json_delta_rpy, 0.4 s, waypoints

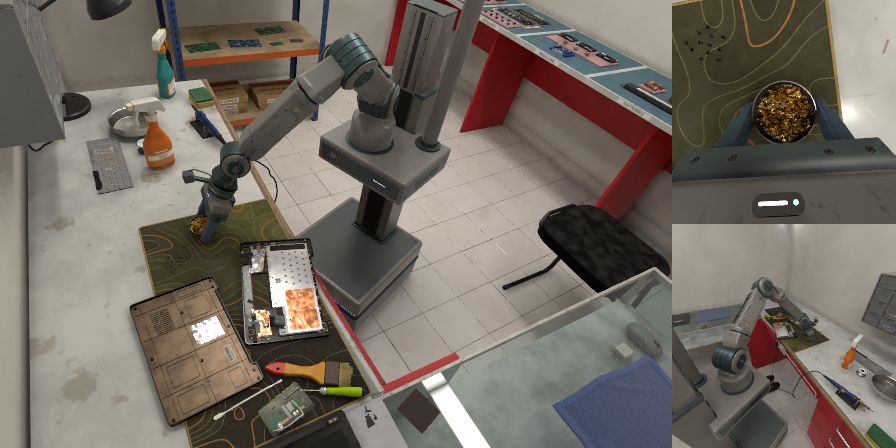R 682 -84 782, 38 -19 -90, -46 -89 -1, 72. Base. Camera 1114 617 1615, -59 -39 -71, -64 76 12

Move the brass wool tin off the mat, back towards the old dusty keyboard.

{"arm": {"position": {"x": -0.1, "y": 0.8, "z": -0.2}, "grip": 0.60}, "base": {"forward": 0.1, "left": 0.0, "turn_left": 0.0}}
